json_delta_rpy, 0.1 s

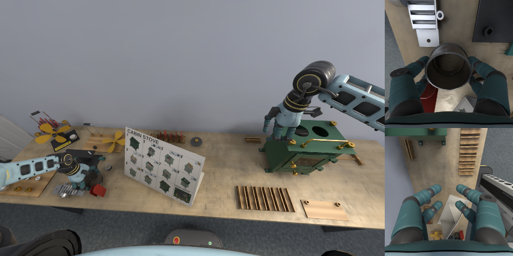R 454 -267 386, 0 0 -100, -100 0 0, 26, tips 19 -21 131, 19 21 131, -19 21 131, -19 -21 131. L 353 557 52, 0 0 -100, 100 0 0, 67, tips 19 41 131, 19 -42 131, -19 -42 131, -19 42 131. Base. Camera 131 7 785, 64 4 -77, 6 -100 0

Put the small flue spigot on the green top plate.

{"right": {"grip": 0.24}, "left": {"position": {"x": 0.7, "y": 0.2, "z": 10.6}, "grip": 0.47, "thumb": {"thumb_x": 0.0, "thumb_y": 3.4, "thumb_z": 0.5}, "index": {"index_x": 0.0, "index_y": -5.1, "index_z": 1.0}, "middle": {"middle_x": 0.0, "middle_y": -5.1, "middle_z": 1.0}, "ring": {"ring_x": 0.0, "ring_y": 4.9, "ring_z": 1.0}}}
